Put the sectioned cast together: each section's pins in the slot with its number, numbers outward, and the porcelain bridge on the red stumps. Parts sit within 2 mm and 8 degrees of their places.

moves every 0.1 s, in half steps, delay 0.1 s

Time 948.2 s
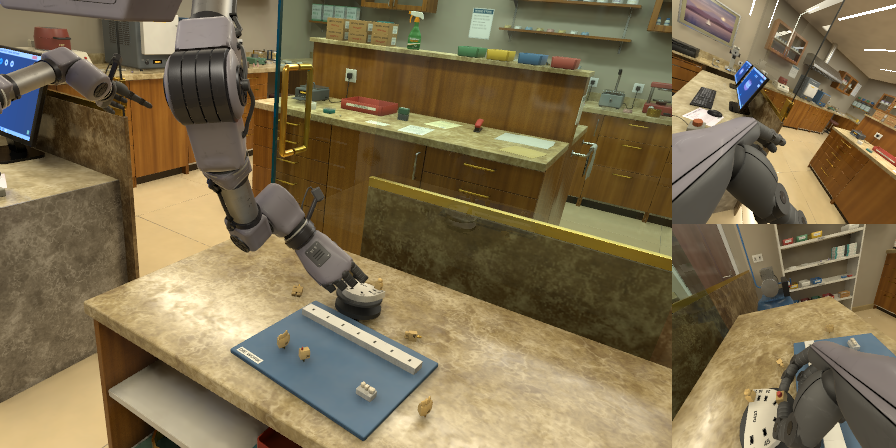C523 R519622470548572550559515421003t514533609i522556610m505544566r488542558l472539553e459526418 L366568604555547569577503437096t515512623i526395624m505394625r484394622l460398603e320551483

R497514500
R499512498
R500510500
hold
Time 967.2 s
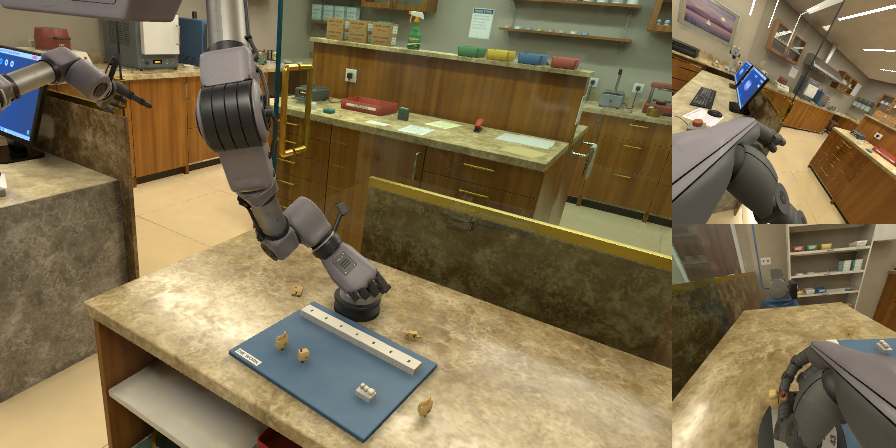C523 R532632477546579541560506420003t513533608i522555609m505545563r488543555l472540551e466537430 L366567604555547569577503437096t515512623i526395624m505394625r484394622l460398603e320551483

Rt504507497i500494496m500500499
Rt503504498i500497498
Rm500500501r500500501l500500501
hold
R503498500m500499502
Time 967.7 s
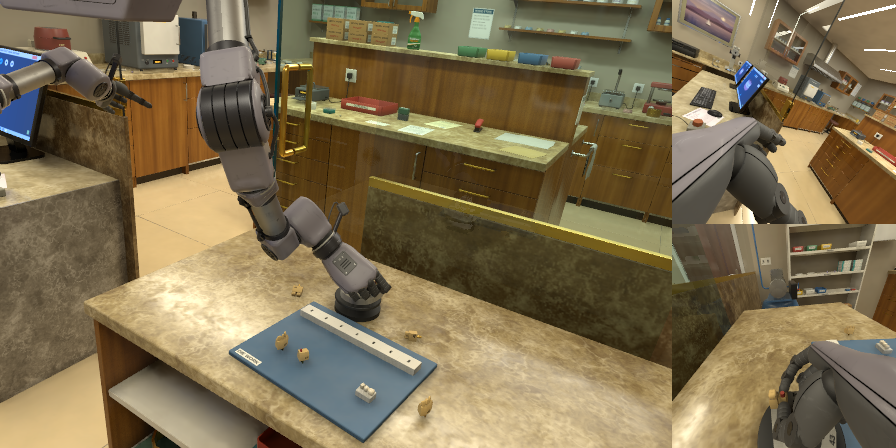C523 R533632477546579541560506420003t514532608i522556609m505545563r488543556l472540551e466537430 L366567604555547569577503437096t515512623i526395624m505394625r484394622l460398603e320551483

hold
Ri500496497
Rm500500499
hold
Rt503505498i500495497
Rt501503499i500498499
Rt499500500i500499500m500500501
Rt500499500i500501500
hold
Rt501499500i500502500
Rt500498500
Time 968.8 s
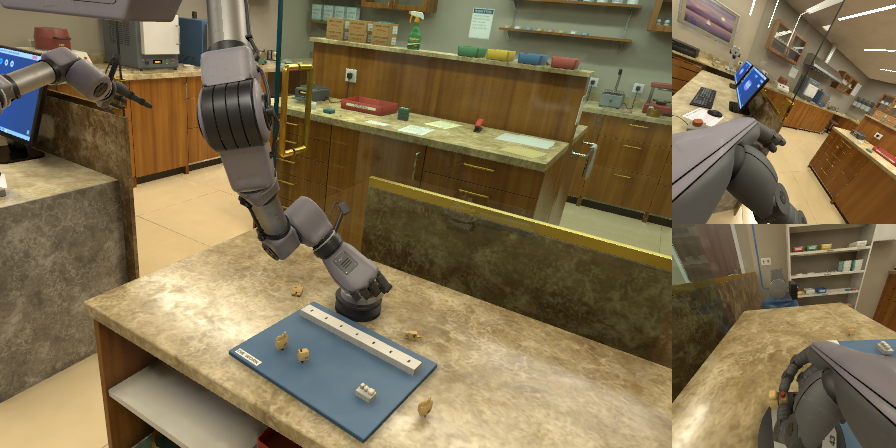C523 R533632477546579541560506420005t514531609i522557609m505544564r488543556l472540552e466537430 L366568604555547569577503437096t515512623i526395624m505394625r484394622l460398603e320551483

Rt500494500i500505500
Rt501495500i501507500m500499505r500498504l500499504
Rt501498500m500500506r500499505l501498505
Rt501501500m500500506r500499505l501498506
Rm500500505r500499505l500499504
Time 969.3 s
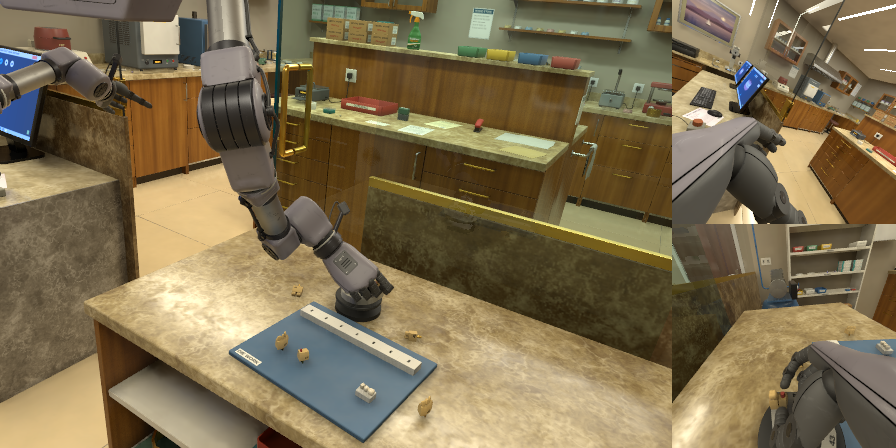C523 R533632477546579541560506420013t514526609i522564609m505544568r488541560l473539555e466537430 L366568604555547569577503437096t515512623i526395624m505394625r484394622l460398603e320551483

Rt501501500m500499504r500499504l500500503
R499494498r500499504
R497488500l500500501
R496478498502500499500
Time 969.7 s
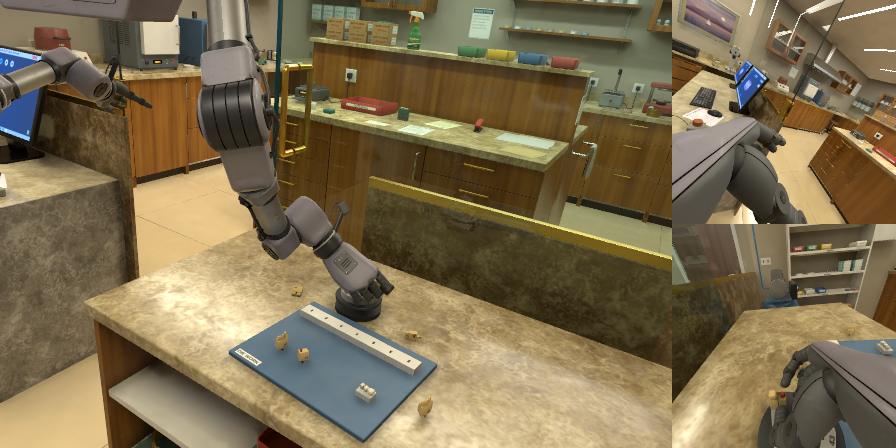C523 R533631477546579541560506420011t515528609i522565609m505543573r489540565l473538559e466537430 L366568604555547569577503437096t515512623i526395624m505394625r484394622l460398603e320551483

R495470496505500496500
R495470494505500496500
R496478495506500498500
R499486498
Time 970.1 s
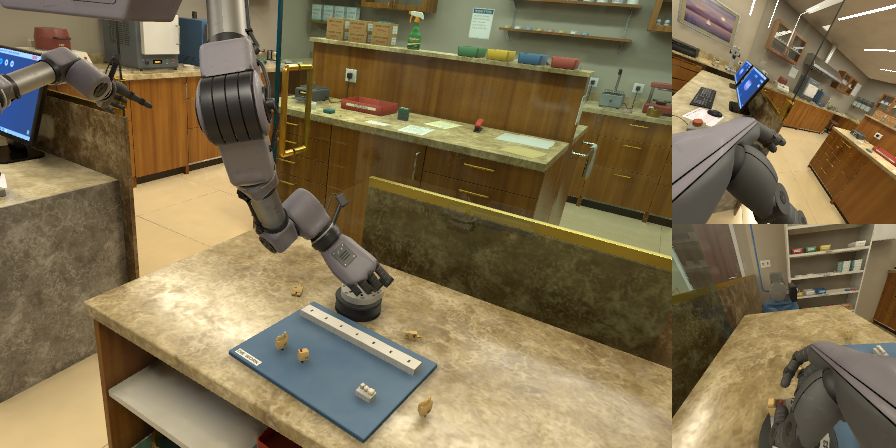C523 R532626477548577542560506421011t516528609i522565609m505543574r489540566l473538559e467533426 L366568604555547569577503437096t515512623i526395624m505394625r484394622l460398603e320551483

R499494498502498499500
hold
hold
hold
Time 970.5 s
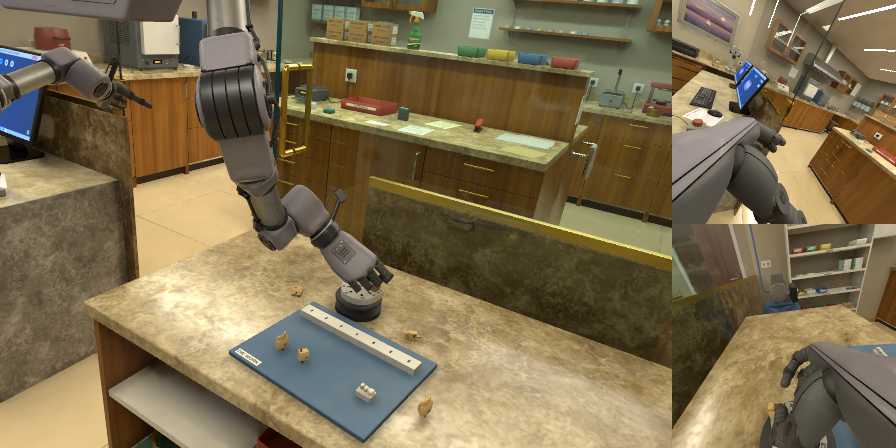C523 R531624476548576544561507421011t516528609i522565609m505543574r489540566l473538559e467532424 L366568604555547569577503437096t515512623i526395624m505394625r484394622l460398603e320551483

hold
hold
R500502500
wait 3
Rt500500501i500502502
Rt500494508i501510511
Rt499480515i502524516
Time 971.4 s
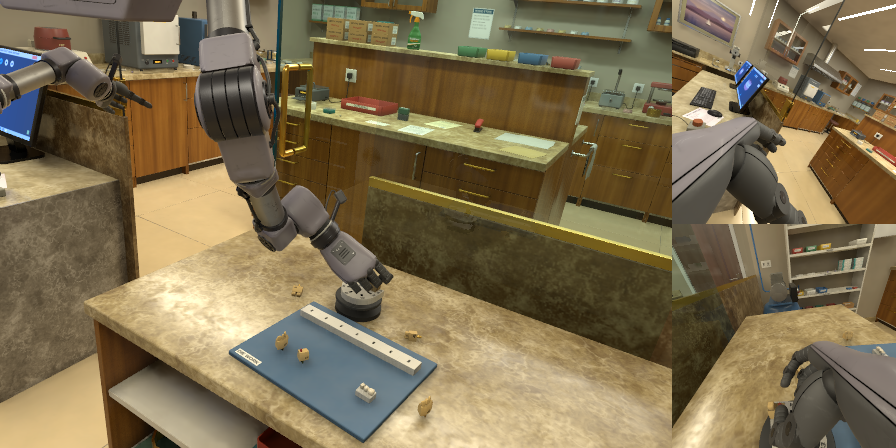C523 R531624476548576544561507421011t516528609i523565610m505543574r489540566l473538559e467532424 L366568604555547569577503437096t515512623i526395624m505394625r484394622l460398603e320551483

Rt500469514i503533513
Rt500468506i502528504
Rt500478500i501514499
Ri500505498
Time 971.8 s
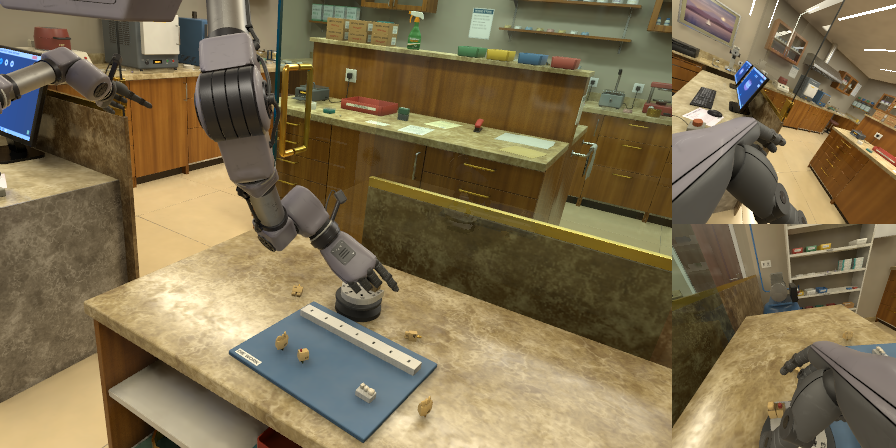C523 R531624476548576544561507421058t515499625i525600626m505543574r489540566l473538559e467532424 L366568604555547569577503437096t515512623i526395624m505394625r484394622l460398603e320551483

Rt500496499
hold
hold
R499500498501504502500t500507502i500499500
R496500495505508504500t500511502i500496500
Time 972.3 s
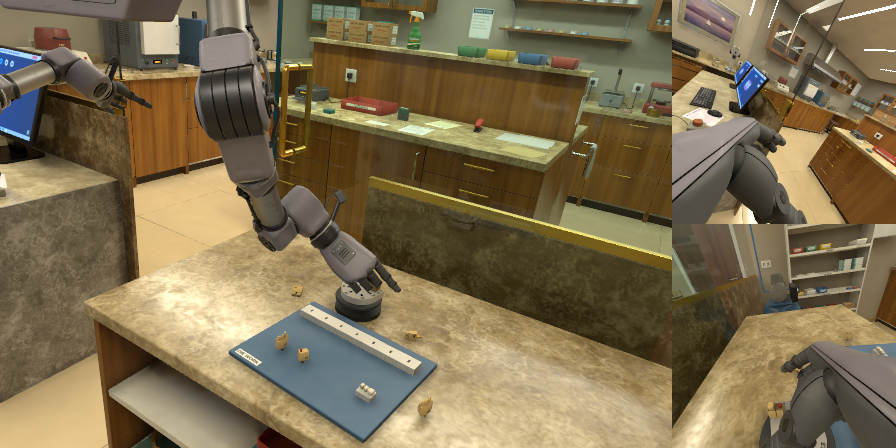C523 R531624476548576544561507421069t515488623i525600626m505543574r489540566l473538559e467532424 L366568604555547569577503437096t515512623i526395624m505394625r484394622l460398603e320551483

R492498493510514510500t500513501i499494499
R488498491513518513500t500512500i500495498
R487498493515522516500t500510499i500497498
R484498492516524518500t500510500i500496499
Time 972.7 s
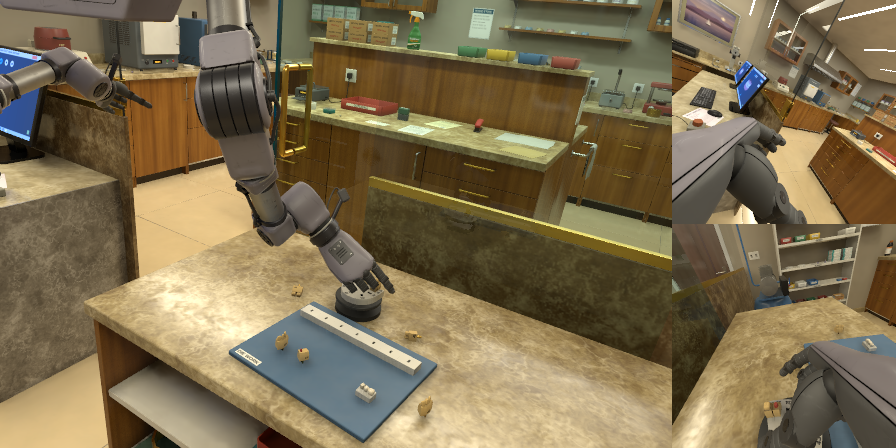C523 R530624475548576545553516417051t515502625i525592627m505543574r489540566l473538559e467530423 L366568604555547569577503437096t515512623i526395624m505394625r484394622l460398603e320551483

R483498491516524521500t500510500i499493500
R481498492516524521500t500511500i499490500
R482498493513524520500t500510500i499489500
R482498493514526522500t500508500i499489500
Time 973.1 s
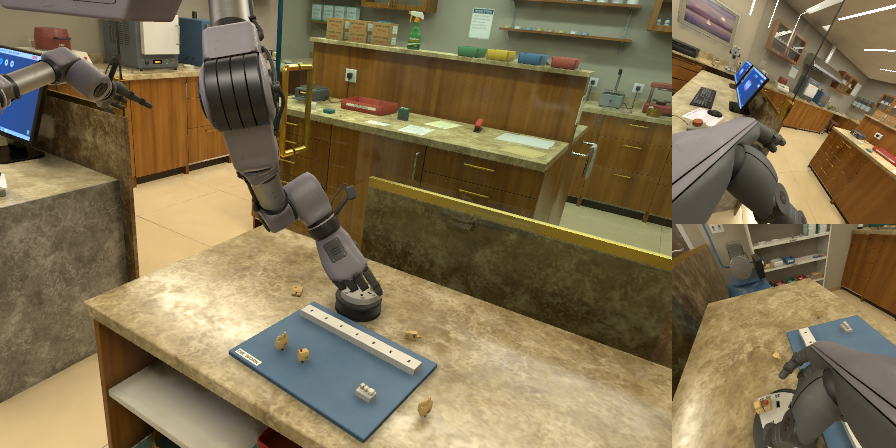C523 R526624473545577546535532412035t515514624i524585626m505543574r489540566l473538559e469527421 L366568604555547569577503437096t515512623i526395624m505394625r484394622l460398603e320551483

R481498495513526523500t500506500i499489500
R481498495513528523500t500499500i500497500
R480500497511528524500t501510498i499488498m500500498r500500498l500500498
R479500499511526524500t500499500i500498500m500501501r500499500l500499500
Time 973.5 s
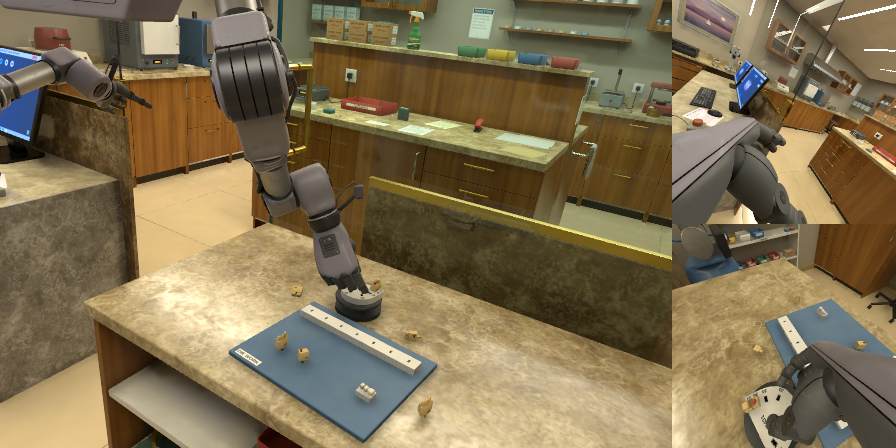C523 R522623472542579545512544411021t515521624i523572626m505543574r489540566l473538559e474523419 L366568604555547569577503437096t515512623i526395624m505394625r484394622l460398603e320551483

R478500501511526524500t500501500i500498500r500499500
R478502501511528524500t500510498i499490498m500500499r500500499l500500499
R481504502509528525500t500500501i500501500m500500501r500501500l500500501
R481504505509528525500t500498501
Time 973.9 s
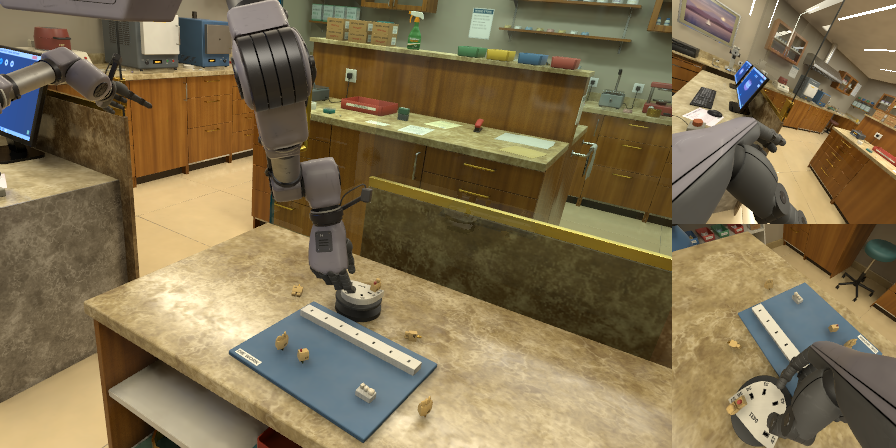C523 R517624472537582544486552415016t515525624i522567625m505544574r489539566l473537559e481518418 L366568604555547569577503437096t515512623i526395624m505394625r484394622l460398603e320551483

R482504506509528525500m500500501l500500501
R483506508508528524500t500497500r500500501
R485508509507528525500
R483508511507530525500
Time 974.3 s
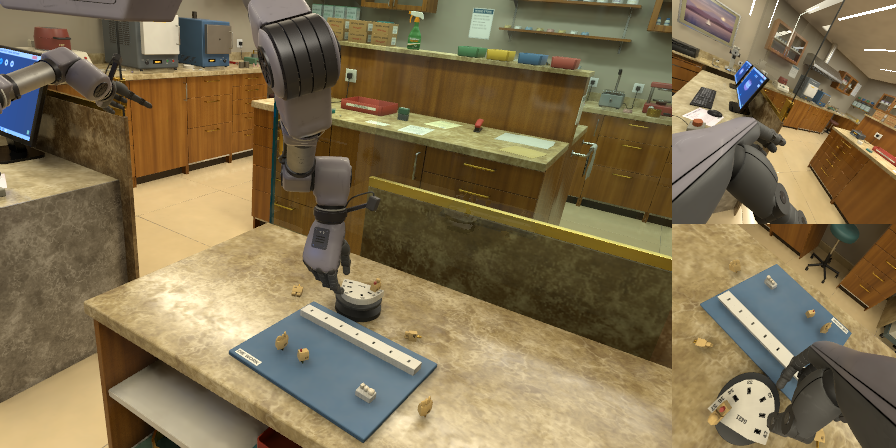C523 R514625473532585543461553424018t515523625i522570625m505544574r489540566l473537559e489513420 L366568604555547569577503437096t515512623i526395624m505394625r484394622l460398603e320551483

R485508509508530524500
R483508508508530524500
R485508509508528524500
R486506511507528522500
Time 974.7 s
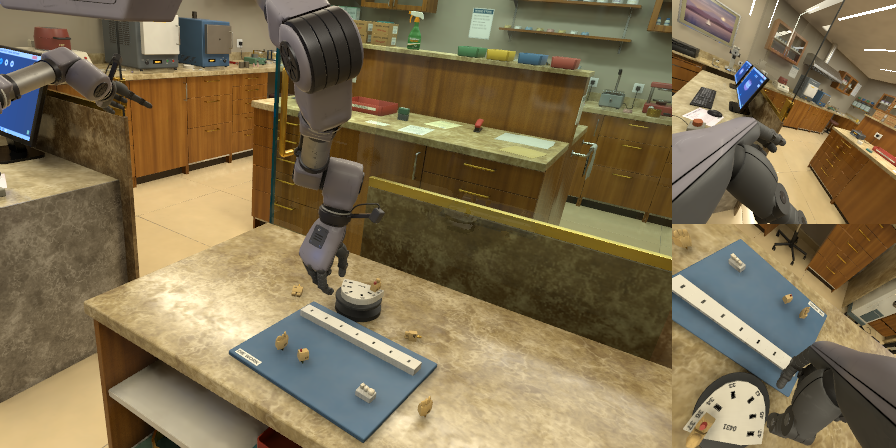C523 R510627475526587542438548439019t515523624i523570625m505544574r489540566l473537559e496511423 L366568604555547569577503437096t515512623i526395624m505394625r484394622l460398603e320551483

R487506510507528522500
R486506508506528521500
R486506508507528520500
R486506508507528520500
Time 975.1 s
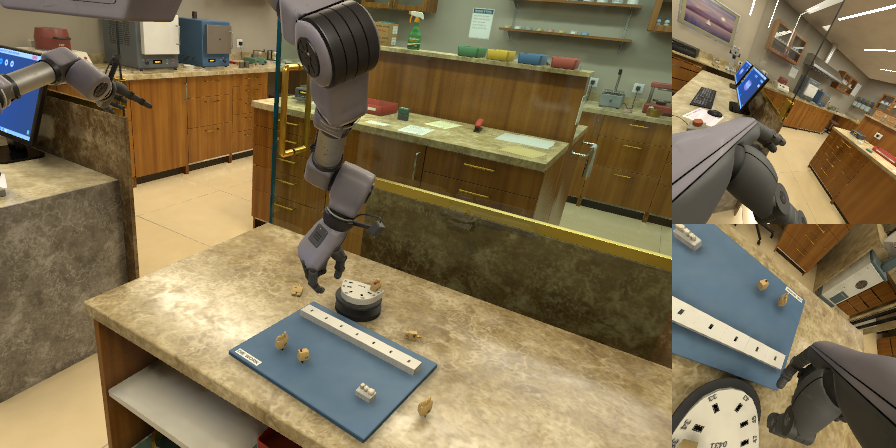C523 R507628477521588542420540456019t515523624i523570625m505544574r489540566l473537559e501509426 L366568604555547569577503437096t515512623i526395624m505394625r484394622l460398603e320551483

R488504507506526521500
R486504508506528521500
R486506508506528518500
R485506509506528518500
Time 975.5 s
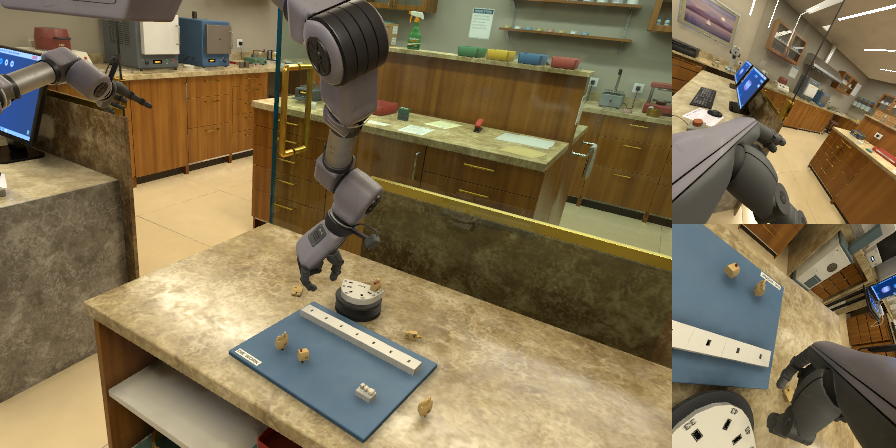C523 R504629479517589542408530475019t515523624i523570625m505544574r489540566l473537559e504508428 L366568604555547569578503437096t515512623i526395624m505394625r484394622l460398603e320551483

R486504508506528518500
R486504508505530519500
R485504507505530519500
R483504508506530518500
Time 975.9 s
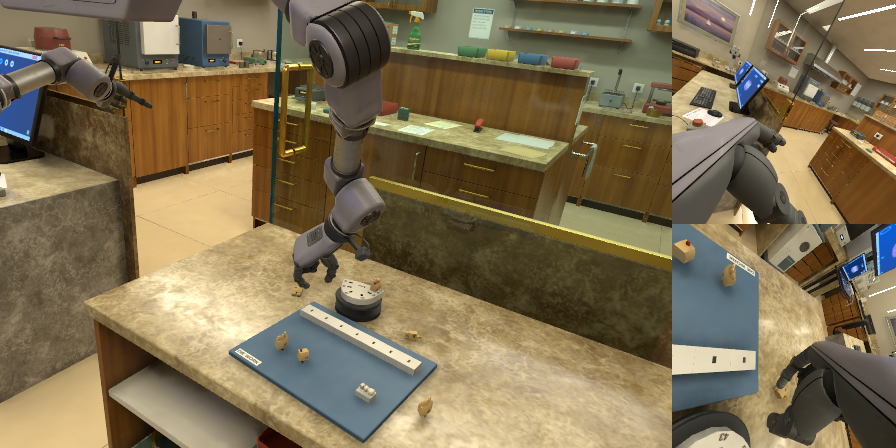C523 R501630481515589542402518496019t515523624i523570625m505544574r489540566l473537559e505509429 L366568604555547569578503437096t515512623i526395624m505394625r484394622l460398603e320551483

R486504508506528518500
R486504508506530518500
R486502508506530518500
R485502507505530516500
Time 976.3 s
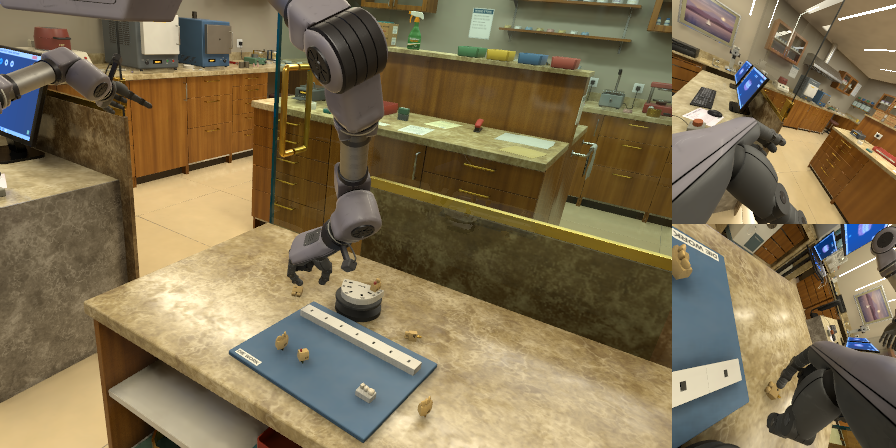C523 R498631483513589543402506518019t515523624i523570625m505544574r489540566l473537559e504511430 L366568604555547569578503437096t515512623i526395624m505394625r484394622l460398603e320551483

R486502508505528516500
R486502508504526515500
R491500505504520512500
R494500502503512508500
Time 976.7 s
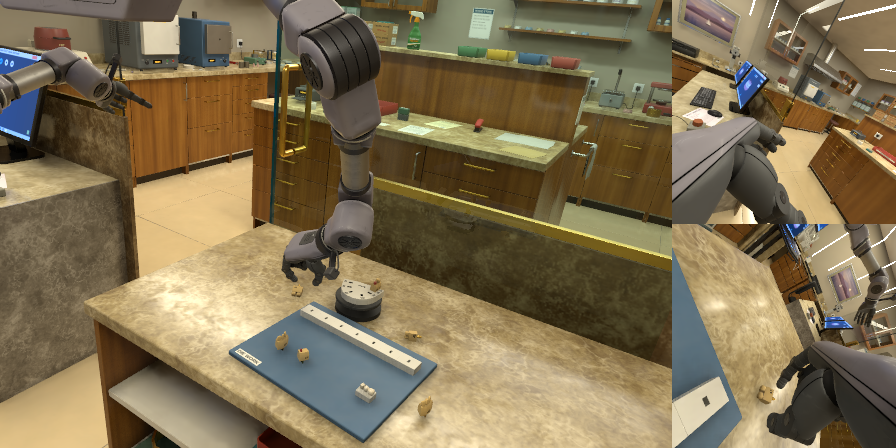C523 R495631484512589544407494537019t515523624i523570625m505544574r489540566l473537559e502514429 L366568604555547569578503437096t515512623i526395624m505394625r484394622l460398603e320551483

R498500501502506503500
hold
hold
hold
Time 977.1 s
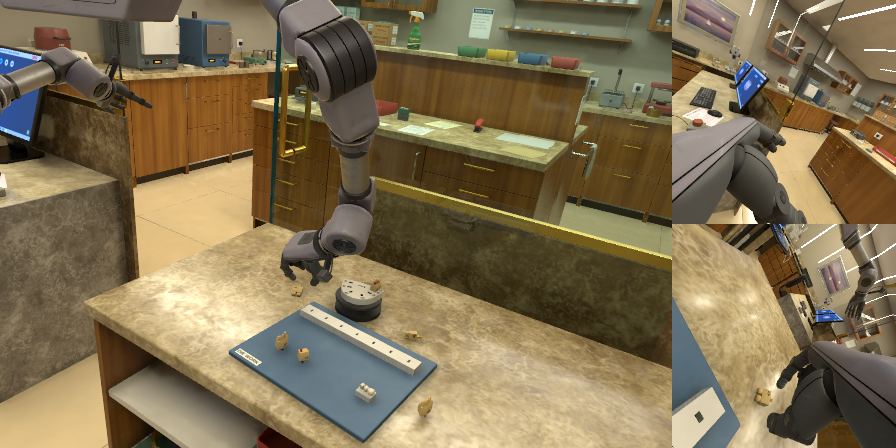C523 R494631485512589545410490543019t515523624i523570625m505544574r489540566l473537559e501514429 L366568604555547569577503437096t515512623i526395624m505394625r484394622l460398603e320551483

hold
R497504502500496500500
R495508504500492500500
R490516507500488500500
R490522510500484500500
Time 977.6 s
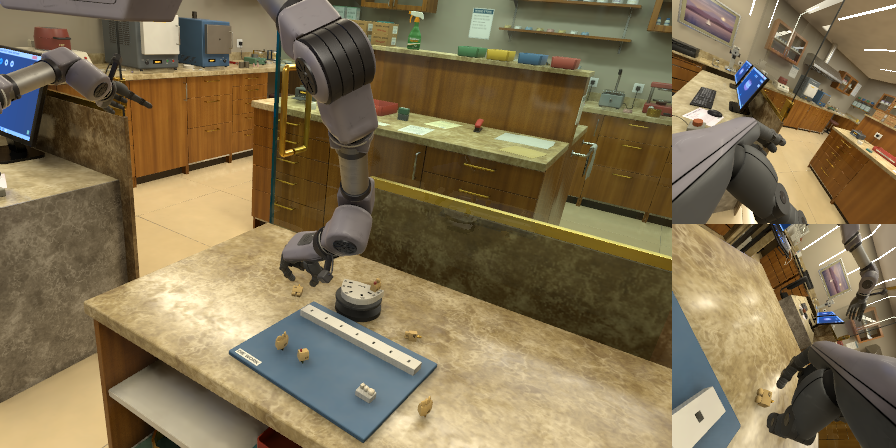C523 R494632485510589545409490540019t515523624i523570625m505544574r489540566l473537559e500515429 L366568604555547569577503437096t515512623i526395624m505394625r484394622l460398603e320551483

R489528511498482501500
R491530512497484500500
R495526509499490498500
R498522507500496500500
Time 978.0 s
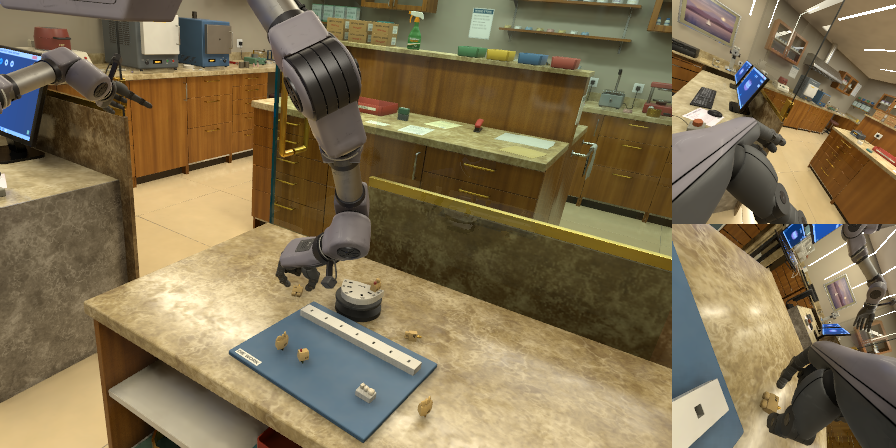C523 R491637487505589546405490530019t515523624i523570625m505544574r489540566l473537559e496523431 L366568604554547569578503437096t515512623i526395624m505394625r484394622l460398603e320551483

R501514504
R500510503
R500504500
R500502500
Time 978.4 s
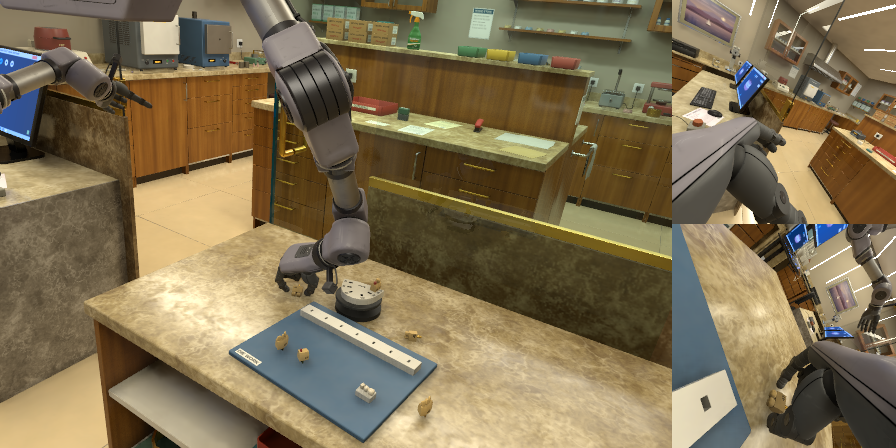C523 R491641489504589546405490528019t515523624i523570625m505544574r489540566l473537559e494526433 L366568604554547569578503437096t515512623i526395624m505394625r484394622l460398603e320551483

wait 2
Rt501504500i500498500
Rt501505500i500494500
Ri499491500
Rt501505500i500496500
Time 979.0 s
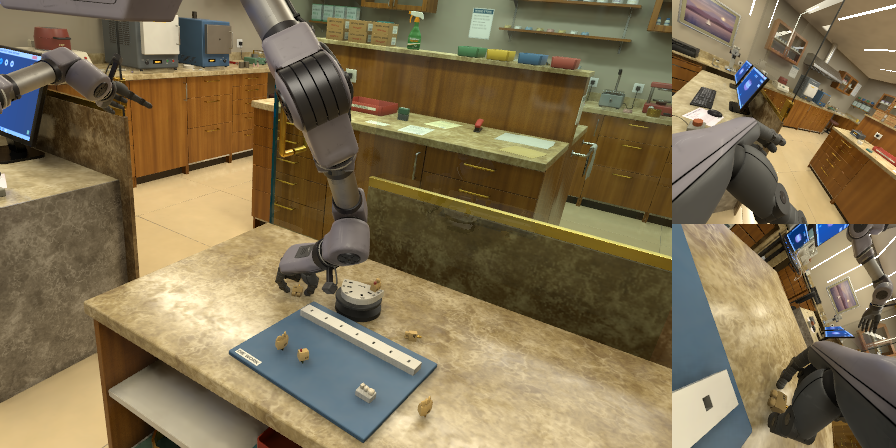C523 R491641488504589546404490528016t514525624i522568625m505544574r489540566l473537559e494526433 L366568604555547569577503437096t515512623i526395624m505394625r484394622l460398603e320551483

Rt501505500i500496500
Ri500497500
Rt501505500
Rt501504499i500498499
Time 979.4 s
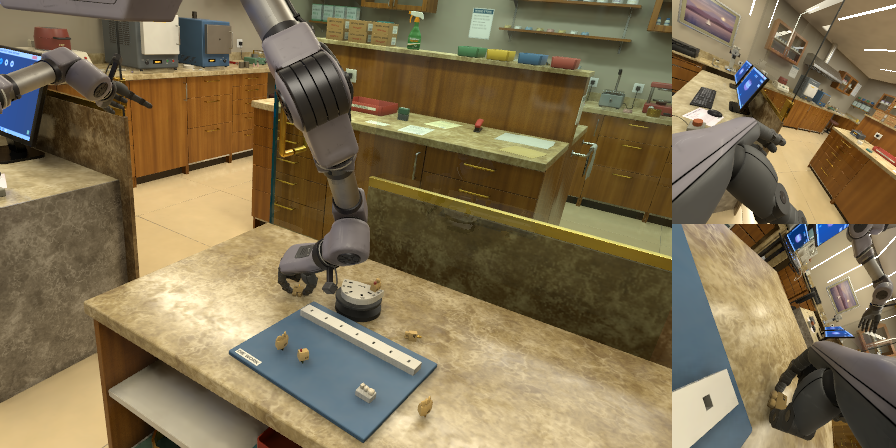C523 R491641488504589546404490528009t514528625i522562626m505544574r489540566l473537559e494526433 L366568604555547569577503437096t515512623i526395624m505394625r484394622l460398603e320551483

Rt501510497i499492497m500500498r500500498l500500498
Rt502515495i499487495m500500497r500500497
Rt502510497i499490497m500500497l500500497
Rt502505499i500494498m500500497r500500497
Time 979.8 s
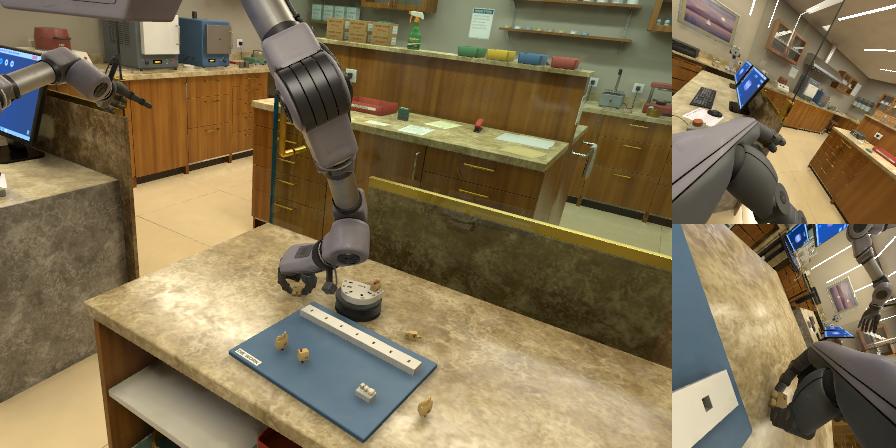C523 R491641488504589546405490528007t514531624i522561625m505544573r489540565l473537558e494527433 L366568604555547569577503437096t515512623i526395624m505394625r484394622l460398603e320551483

Rm500500497r500500497l500500498
Rm500500497l500500498
R500498500m500500497r500500497l500500498
R500492500
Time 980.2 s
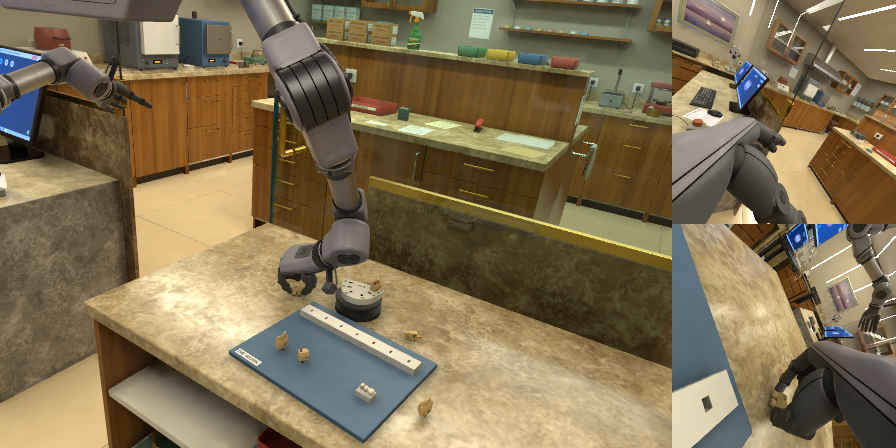C523 R491641488504589546405490528007t514530624i522561625m505544569r489540561l473537556e494527433 L366568604555547569577503437096t515512623i526395624m505394625r484394622l460398603e320551483

R500486500m500500497r500501498l500501498
R500478500
R500476500
R500482500m500501499r500501499l500501499
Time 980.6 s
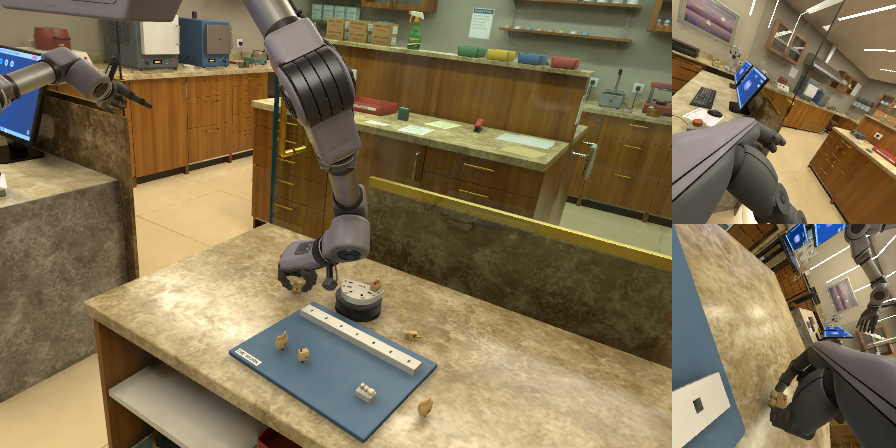C523 R491638489504589546405490528008t514530624i522561625m505544566r488541559l473538553e495524432 L366568604555547569577503437096t515512623i526395624m505394625r484394622l460398603e320551483

R500490500
hold
R500498500
hold
